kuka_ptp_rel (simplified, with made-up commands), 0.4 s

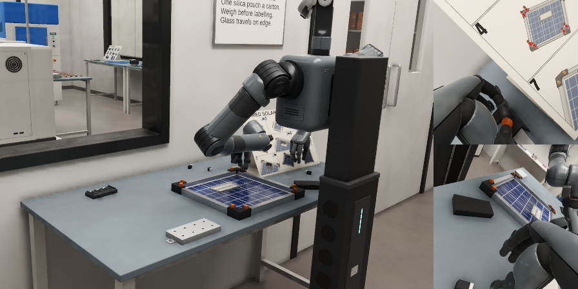R joints 66 102 -123 116 -34 35 55, 297 -294 75, 0 0 -100, -9 100 0, 39, tips 17 19 124, 26 75 125, 6 74 125, -13 40 66. L joints 33 30 -79 109 0 -73 77, 434 -52 37, 0 0 -100, -96 27 0, 3, tips 17 -31 107, 25 -55 109, 6 -45 63, -14 -42 56. Torso joints 729. Base. Camera -853 1375 620, 69 -68 -24, -69 -72 4

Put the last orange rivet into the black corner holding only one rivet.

R: GRIP(39.3)
L: PTP_REL {A1 -0.04, A2 -0.07, A3 -0.05, A4 -0.32, A5 -0.08, A6 0.26, A7 0.04}
L: GRIP(0.0)
L: SET_thumb({thumb_x 0.3, thumb_y 0.8, thumb_z 0.9})
L: SET_index({index_x 0.0, index_y -1.5, index_z 1.1})
